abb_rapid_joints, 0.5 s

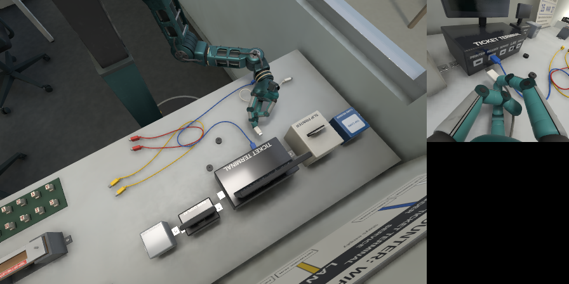R joints 42 5 89 -83 -58 -159, 205 -420 53, -68 -64 -36, -56 77 -31, 15, tips 0 29 104, 6 3 149, -11 6 155. Torso joints 635. Base. Camera -76 -677 798, 15 34 -93, 87 -50 -5
MoveAbsJ [41.8,4.7,89.0,-82.6,-58.1,-159.3], vmax, fine, tool0;
g_MoveTo 15.2;
Set_thumb [0.0,28.9,104.4];
Set_index [5.6,3.2,148.7];
Set_middle [-10.7,6.2,154.8];
Set_torso [634.6];
Set_base [0.0,0.0,0.0];

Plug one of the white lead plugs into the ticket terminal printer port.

MoveAbsJ [45.2,8.4,82.5,-83.9,-55.0,-157.3], vmax, fine, tool0;
g_MoveTo 0.6;
Set_thumb [0.0,29.0,104.3];
Set_index [-5.4,-2.8,140.7];
Set_middle [3.9,-1.6,146.5];
